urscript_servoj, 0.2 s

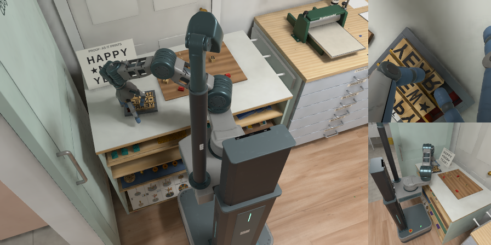R joints 8 -72 51 66 29 78 -46, 461 321 40, -4 -30 -95, 12 94 -31, 27, tips 0 -23 157, 107 0 151, 0 23 157, -115 0 146. Torso joints 584. Base. Camera -623 350 1206, 60 -15 -78, -30 -95 -5
servoj([0.1428, -1.2617, 0.8859, 1.1606, 0.5084, 1.3651, -0.8102])
rq_move(211)
set_thumb([0.000, -0.023, 0.157])
set_index([0.107, 0.000, 0.151])
set_middle([0.000, 0.023, 0.157])
set_ring([-0.115, 0.000, 0.146])
set_torso([0.584])
set_base([0.000, 0.000, 0.0000])

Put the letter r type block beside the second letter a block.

servoj([0.1553, -1.2743, 0.8776, 1.1748, 0.5074, 1.3597, -0.8094])
rq_move(209)
set_index([0.120, 0.000, 0.141])
set_middle([0.000, 0.024, 0.157])
set_ring([-0.122, 0.000, 0.140])
set_base([0.000, 0.000, 0.0001])
